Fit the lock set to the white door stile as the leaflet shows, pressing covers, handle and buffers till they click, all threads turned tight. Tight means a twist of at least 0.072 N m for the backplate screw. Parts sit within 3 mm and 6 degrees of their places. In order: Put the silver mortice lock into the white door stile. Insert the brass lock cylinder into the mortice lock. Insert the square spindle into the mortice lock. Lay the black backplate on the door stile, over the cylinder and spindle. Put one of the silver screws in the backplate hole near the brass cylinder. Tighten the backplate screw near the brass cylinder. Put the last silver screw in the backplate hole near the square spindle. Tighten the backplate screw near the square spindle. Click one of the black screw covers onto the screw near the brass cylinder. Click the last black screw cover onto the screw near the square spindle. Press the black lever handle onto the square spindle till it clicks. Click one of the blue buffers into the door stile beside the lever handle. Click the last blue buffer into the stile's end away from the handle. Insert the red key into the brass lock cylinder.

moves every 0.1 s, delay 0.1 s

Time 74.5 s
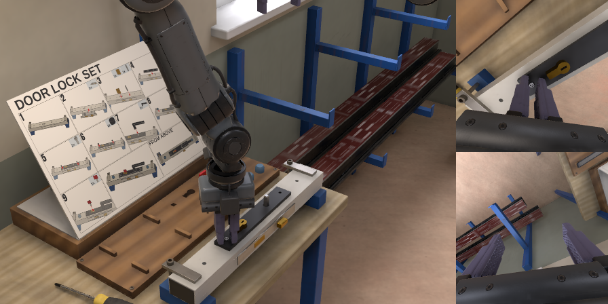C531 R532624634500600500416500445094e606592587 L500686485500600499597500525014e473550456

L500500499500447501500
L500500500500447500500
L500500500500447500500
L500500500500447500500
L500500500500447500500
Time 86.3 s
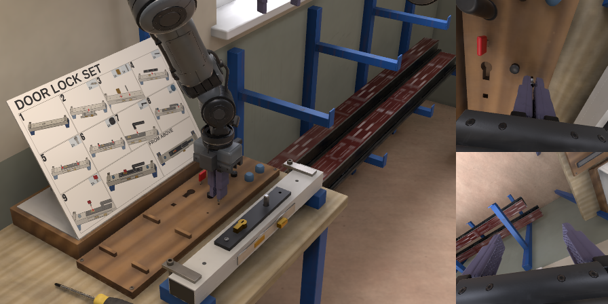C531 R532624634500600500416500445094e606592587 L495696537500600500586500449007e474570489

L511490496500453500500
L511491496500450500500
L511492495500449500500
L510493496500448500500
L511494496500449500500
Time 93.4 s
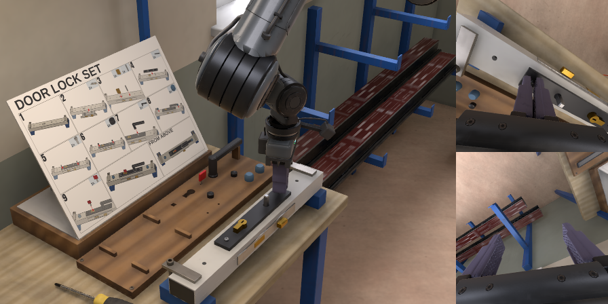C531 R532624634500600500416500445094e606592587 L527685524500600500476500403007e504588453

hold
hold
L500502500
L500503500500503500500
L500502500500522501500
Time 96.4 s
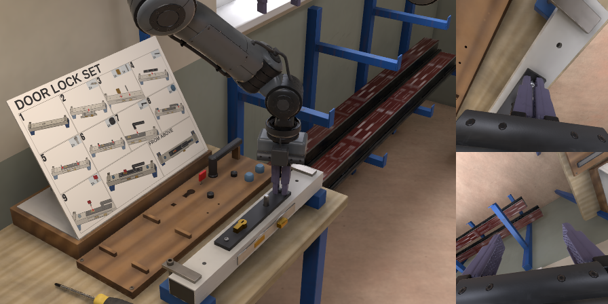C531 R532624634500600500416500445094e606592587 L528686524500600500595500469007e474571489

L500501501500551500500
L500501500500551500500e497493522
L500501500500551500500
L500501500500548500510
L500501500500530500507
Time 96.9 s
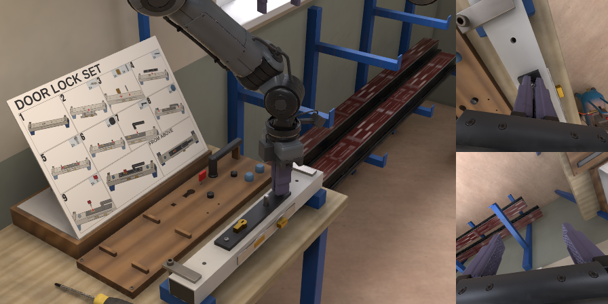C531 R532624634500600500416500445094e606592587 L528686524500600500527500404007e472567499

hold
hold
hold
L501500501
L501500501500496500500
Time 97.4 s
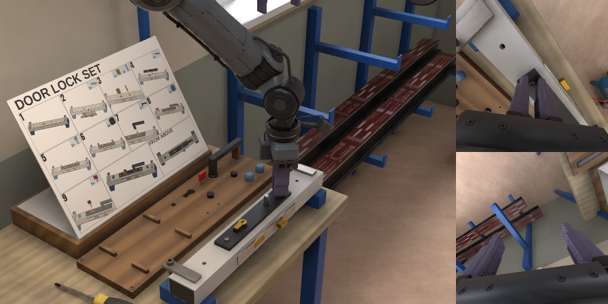C531 R532624634500600500416500445094e606592587 L527686524500600500511500401014e472566502

L500500500500478500500
L500500500500459500500
L500500499500450500500
L500500500500449500500
L500500500500449500500
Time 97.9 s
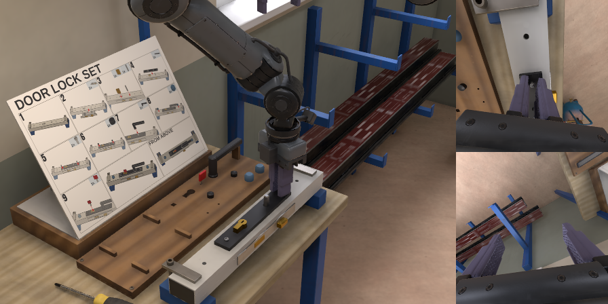C531 R532624634500600500416500445094e606592587 L528686524501600500567499426014e473568496

L500500500500449501500
L500500500500449501500
L500500500500449500500
L500500500500448500500e504505487
L500500500500449500500
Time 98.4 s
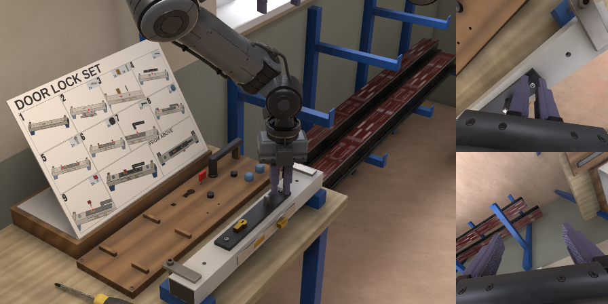C531 R532624634500600500416500445094e606592587 L527686524500600500599500516014e476572486

L500500501500449500500
L500500500500449500500
L500500500500449501500
L500500500500449501500
L501500500500449500500
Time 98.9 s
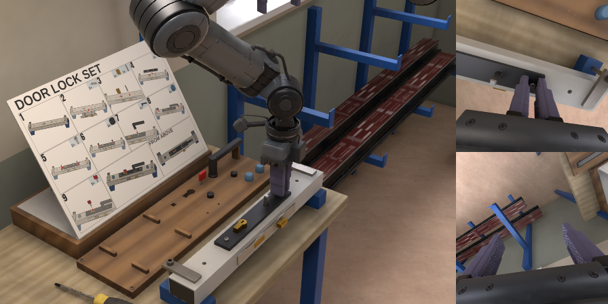C531 R532624634500600500416500445094e606592587 L527686524500600500541500591014e479575478

L500500500500448500500
L500500500500449500500e506504490
L500500500500449500500
L500500501500449500500
L501500500500449500500
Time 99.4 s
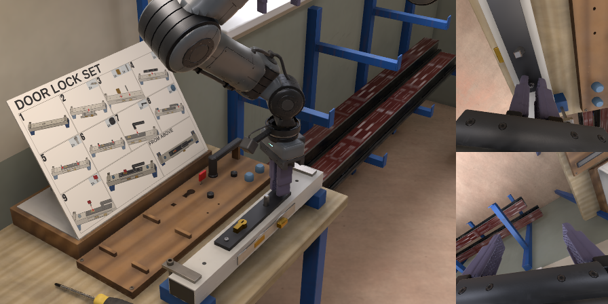C531 R532624634500600500416500445094e606592587 L527686524500600500446500584014e483578472

L500500500500449500500
L500500500500449500500
L500500500500448500500
L500500500500448500500e511506489
L500500500500449500500
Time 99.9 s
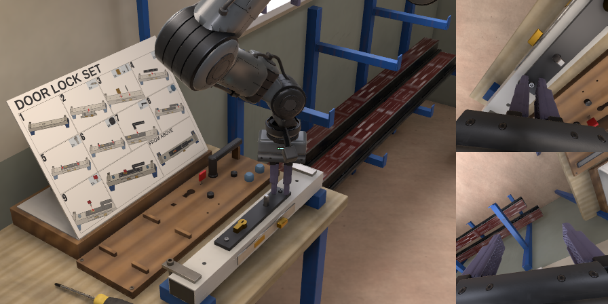C531 R532624634500600500416500445094e606592587 L528686524501600500400501500014e489582464

L500500500500449500500
L501500500500449500500
L500500500500449500500
L500500500500449500500e519508488
L500500500500449500500
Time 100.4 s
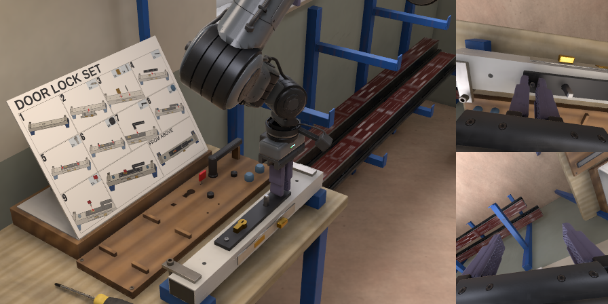C531 R532624634500600500416500445094e606592587 L527686524501600500445500417014e498586457

L500500500500449500500
L501500501500449500500e536511484
L501500502500449500500e559516480
L501500501500449500500e580517480
L500500499500449501500e588512487
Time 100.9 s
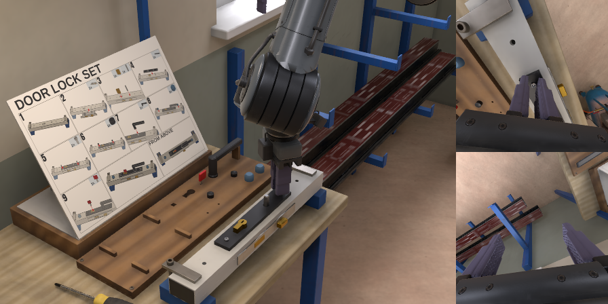C531 R532624634500600500416500445094e606592587 L528686525501600500540500408014e518592448

L499500500500449501500e583506497
L499500500500449501500e572501507
L499499501500453501500e557499512
L500499501500472501500
L500499502500491501500
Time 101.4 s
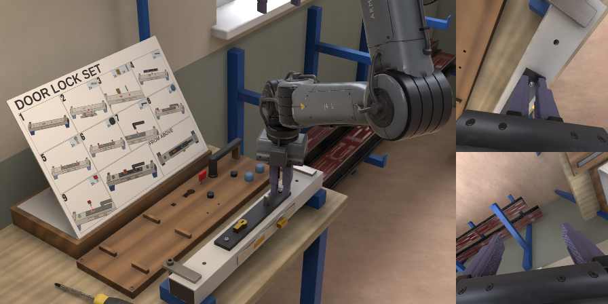C531 R532624634500600500416500445094e606592587 L528686524501600500597499477014e562596448

L498499502
L500500502500501500486
hold
hold
hold
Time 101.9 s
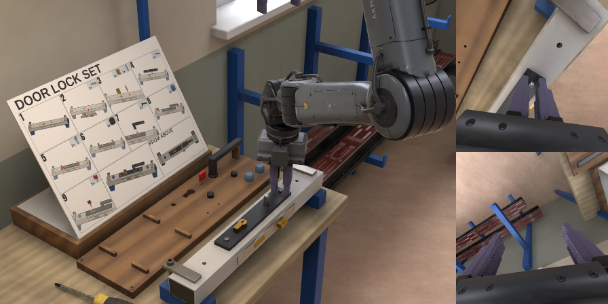C531 R532624634500600500416500445094e606592587 L528686524501600499598499479014e564596449

hold
hold
hold
hold
hold
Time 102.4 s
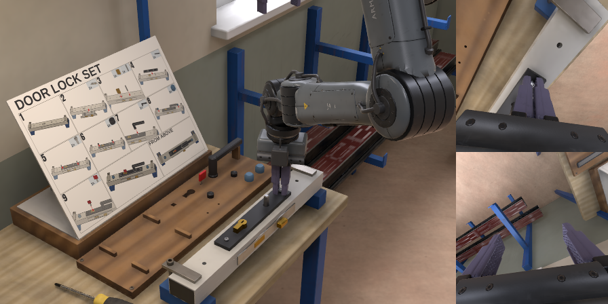C531 R532624634500600500416500445094e606592587 L528686524500600500598499479007e563596449

hold
L500500501
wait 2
L500500502501522500500
L500500502501544500500
L500500502501551500500
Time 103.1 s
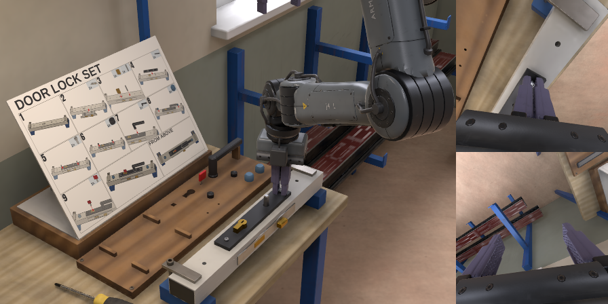C531 R532624633500600500416500445094e606592587 L528686524501600500594499466007e562596449

L500500502501552500500e463499492
L501500502501552500500
L501500502500552500500
L501500501500552500500
L501500501501553500500e454496501
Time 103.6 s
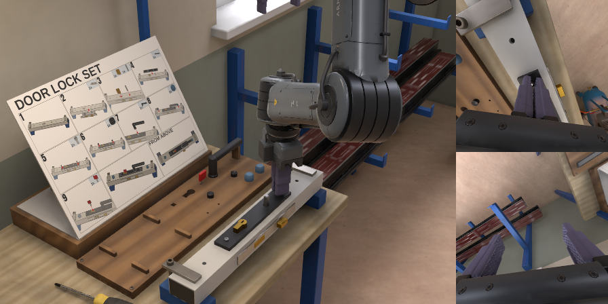C531 R532624633500600500416500445094e606592587 L527686524500600499524499403007e543596445

L501500501501553500500
L501500501500552500500
L501500501500551500500e455491511
L501500501500551499500
L501500501500552499500
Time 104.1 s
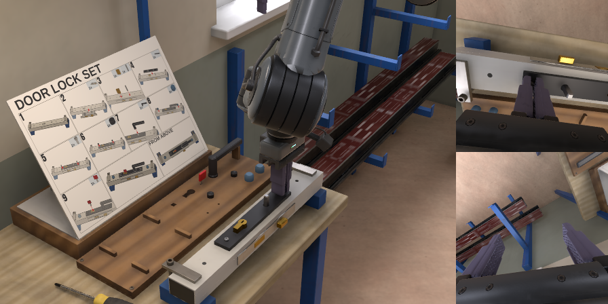C531 R532624633500600500416500445094e606592587 L527686524500600500431500427007e518592448

L501500501501551500500
L500500501501551500500
L500500501500551500500
L500500500500551500500
L500500500500551500500
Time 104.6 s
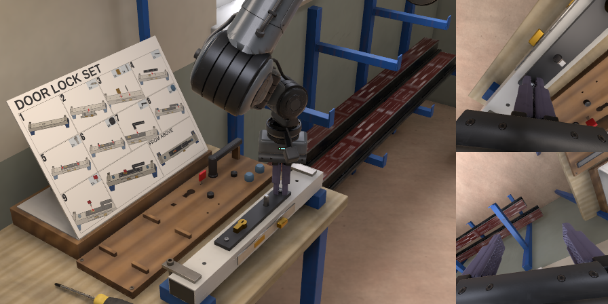C531 R532624633500600500416500445094e606592587 L528686524500600500402500519007e501587456

L500500500500551500500
L500500501500551500500
L500500501500551500500
L500500501500551500500
L500500501500551500500
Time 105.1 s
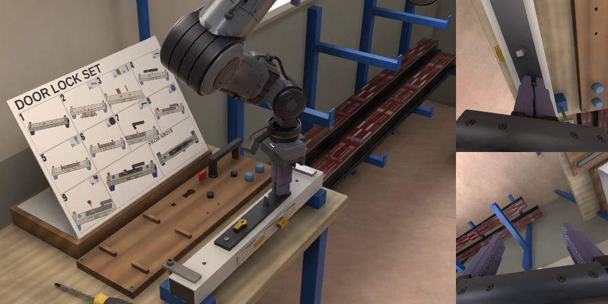C531 R532624633500600500416500445094e606592587 L528686524500600500462500592007e491583463

L500500501500551500500
L500500501500551500500
L500500501500551500500
L500500501500551500500
L500500501500551500500
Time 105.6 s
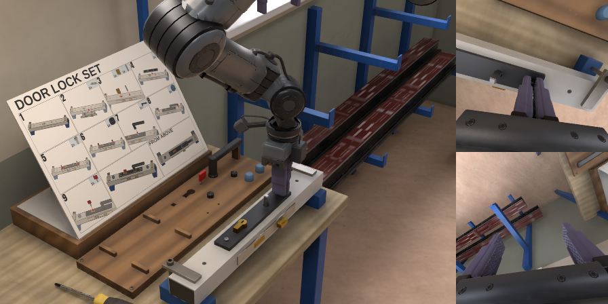C531 R532624633500600500416500445094e606592587 L528686524500600500556500583007e484579470

L500500501500551500500
L500500501500552500500
L500500501500552500500
L500500502500551500500
L500500502500551500500
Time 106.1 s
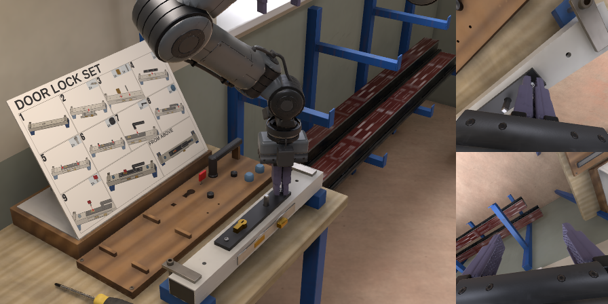C531 R532624634500600500416500445094e606592587 L528686524500600499600500497007e480576477

L500500502500551499500
L500500501500551499500
L500500501501548500510
L500500501501530500507
hold
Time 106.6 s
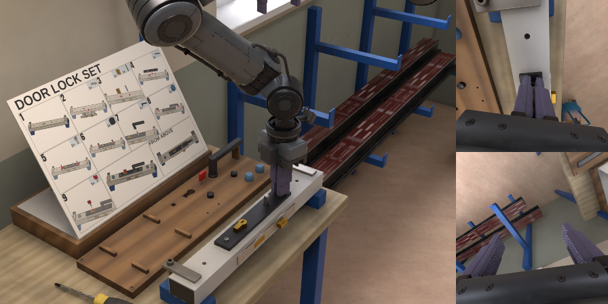C531 R532624634500600500416500445094e606592587 L528686524500600500554500416007e476573484

hold
L501500500500496500500
L501500500500478500500
L501500500500458500500
L500500499500450500500
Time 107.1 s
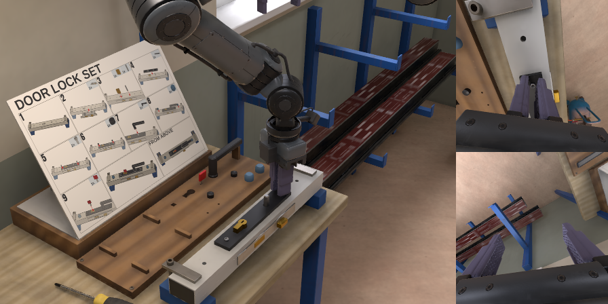C531 R532624634500600500416500445094e606592587 L528686525500600500559500420014e476573484

L499500499500449500500
L500500500500449500500e505504490
L500500500500449500500
L500500501500448500500
L500500500500448500500
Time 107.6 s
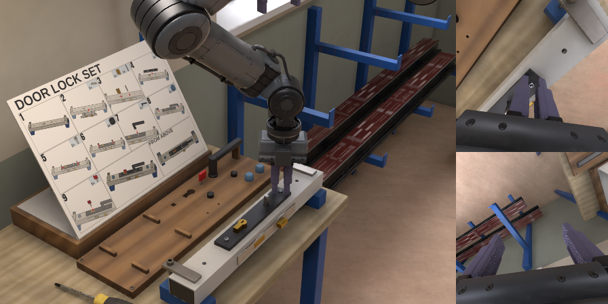C531 R532624634500600500416500445094e606592587 L528686525500600500600500504014e480576477

L500500500500449500500
L500500500500449500500
L500500500500449500500
L500500500500449500500
L500500500500449500500
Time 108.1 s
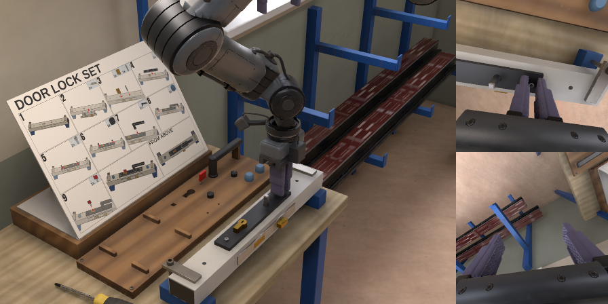C531 R532624634500600500416500445094e606592587 L528686525500600500550500586014e485579470

L501500500500448500500
L500500500500448501500
L500500500500449501500
L500500500500449500500
L500501500500449500500
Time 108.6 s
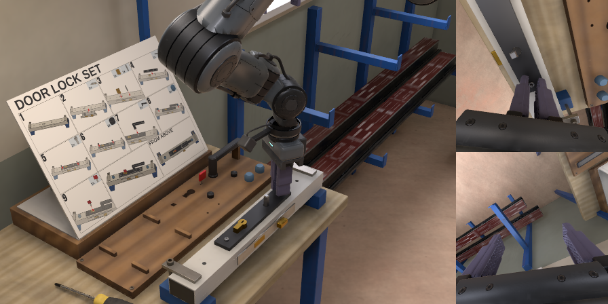C531 R532624634500600500416500445094e606592587 L528686525500600500455500589014e491583463

L500501500500449500500
L501500500500449500500
L500500500500449500500e518508488
L500500500500449500500
L500499501500448500500
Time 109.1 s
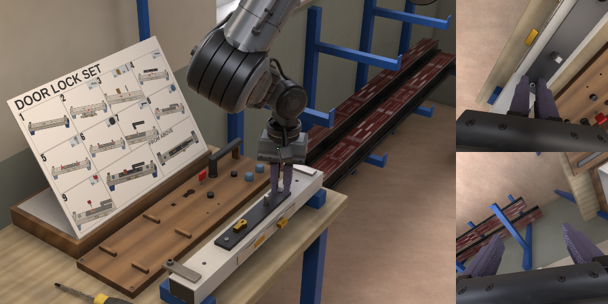C531 R532624634500600500416500445094e606592587 L528686524500600500401500511014e501588455

L501500500500448500500
L500500500500449500500
L499500500500450500500
L500500500500449501500
L501500500500449501500
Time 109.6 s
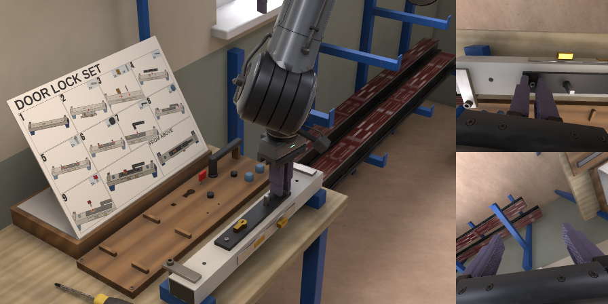C531 R532624634500600500416500445094e606592587 L528686525501600500436500423014e519593448

L501500500500449500500e541505494
L500500501500449500500
L499500501500450501500
L500500500500450501500
L500499500500449500500e534501502
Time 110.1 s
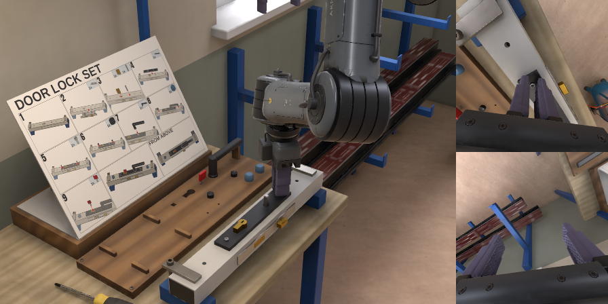C531 R532624634500600500416500445094e606592587 L528686525500600500531500405014e544596445

L500499501500449500500
L499500501500450501500
L501501500500454501500
L500500500500471501500
hold
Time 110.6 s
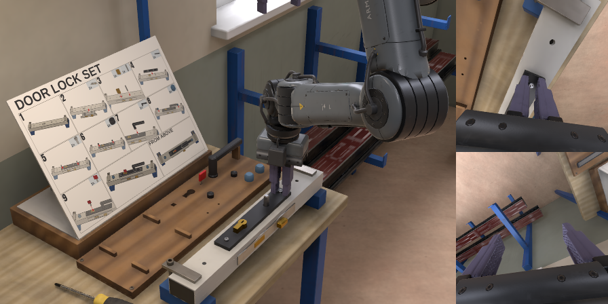C531 R532624634500600500416500445094e606592587 L528686524501600500596499471014e562596449

hold
L500500500500501500486
hold
hold
hold
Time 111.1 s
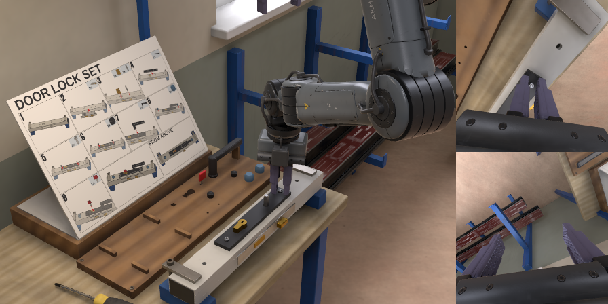C531 R532624634500600500416500445094e606592587 L528686524500600500598500479014e563596449

hold
hold
hold
hold
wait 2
L500500500500522500500
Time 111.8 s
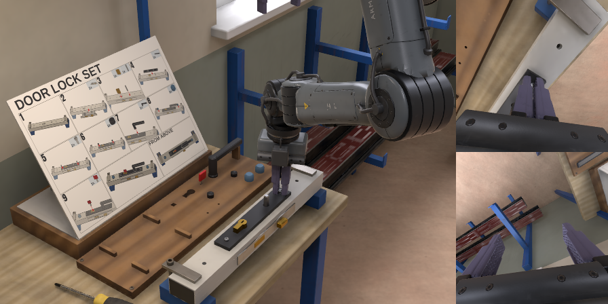C531 R532624634500600500416500445094e606592587 L528686524500600500598500479007e563596449

L500500500500544500500e473500492
L500500500500550500500
L500500500500551500500
L500500501500552500500e462499496
L500500501500552500500
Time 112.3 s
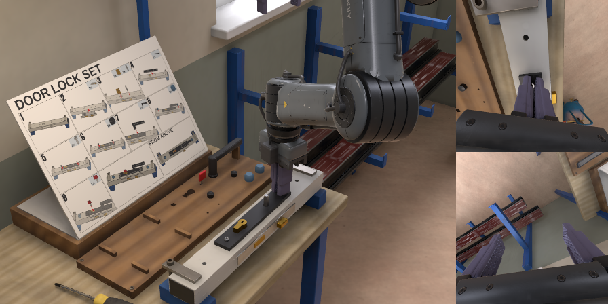C531 R532624634500600500416500445094e606592587 L528686524500600500551500414007e550596445

L499500501500552500500e457497501
L499500501500552500500
L499500501500551500500e454495506
L499500501500551500500
L499500502500552500500
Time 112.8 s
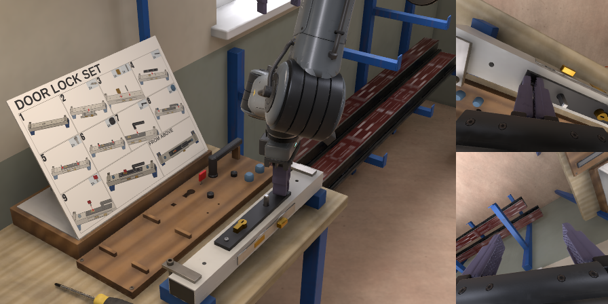C531 R532624633500600500416500445094e606592587 L528686524500600500456500410007e526594446

L500500502500552500500
L500500502500551500500
L500500502500551500500
L500500502501551500500
L500500502501552499500
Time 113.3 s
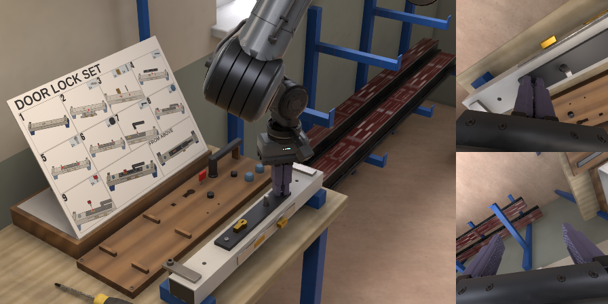C531 R532624633500600500416500445094e606592587 L528686524500600499401500488007e506589453

L500500502500552499500
L500500502500551500500
L500500502501551500500
L501500502501551500500
L501500502500551500500
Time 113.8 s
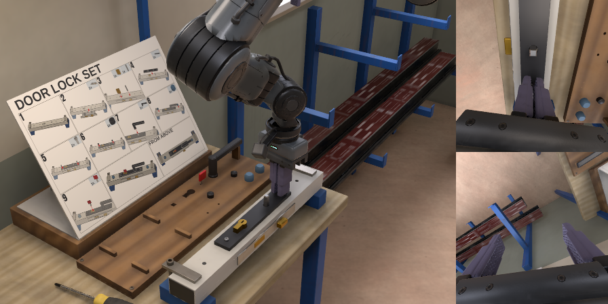C531 R532624633500600500416500445094e606592587 L527686524500600500437500577007e494584461

L501500502500551500500
L501500501500551499500
L501500501500551499500
L501500501500551500500
L501500501500551500500
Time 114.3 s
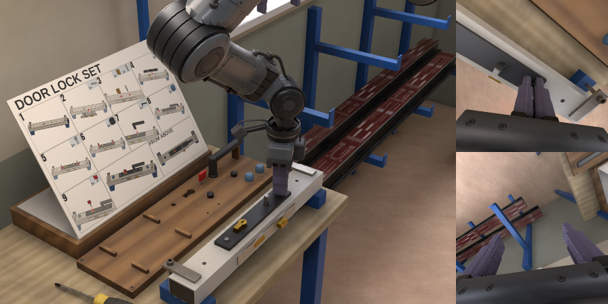C531 R532624634500600500416500445094e606592587 L527686524500600500530500595007e486581468

L501500501500551499500
L501500501500552499500
L501500500500552500500
L501500500501551500500
L500500500500551499500e491492515
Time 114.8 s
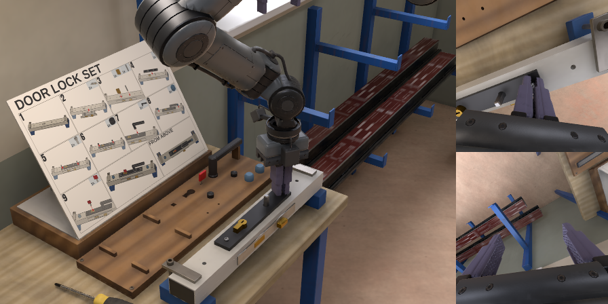C531 R532624634500600500416500445094e606592587 L528686524500600500596500527007e481578475

L500500500500551500500
L500500500500551500500
L500500500500551500500
L500500500500551500500
L500500500500548500510
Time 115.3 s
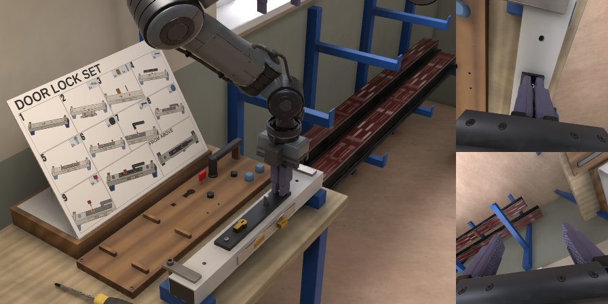C531 R532624634500600500416500445094e606592587 L528686524500600500575500434007e477574483

L499500500500530500507
hold
hold
hold
hold
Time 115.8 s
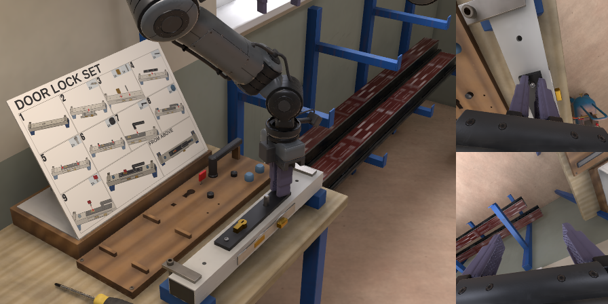C531 R532624634500600500416500445094e606592587 L527686524500600500547500412014e476572486

L501500500500496500500
L501500500500478500500
L500500500500459500500
L500500500500450500500
L500500500500449500500
